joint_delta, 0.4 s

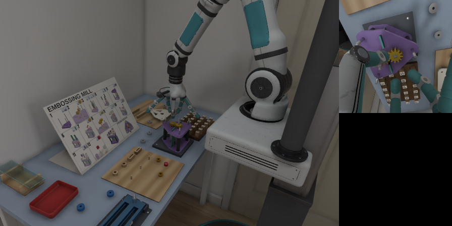R joints 7 17 132 0 31 55, 438 -47 177, 0 0 -100, 47 -89 0, 43, tips 0 -29 147, 113 -36 129, 17 24 146, -17 24 147, -110 -36 132. Torso joints 721. Base. Camera -65 792 686, 47 -75 -46, -83 -55 5

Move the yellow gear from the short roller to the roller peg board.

R501541500500459499499t500500499i500500500m500500500r500500500l496499496
